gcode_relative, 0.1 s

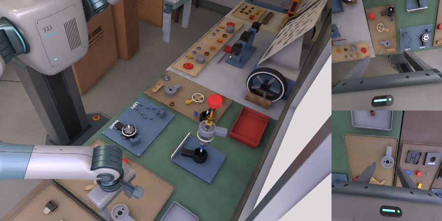R 678 -337 875, -1 1 -100, -8 -100 -1, 78. L 498 256 1134, 0 0 -100, 0 -100 0, 128. Base. Camera 941 -518 1642, -35 58 -74, 83 55 4

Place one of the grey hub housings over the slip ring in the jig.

T1 G91 G1 X-0.4 Y-0.2 Z-3.8
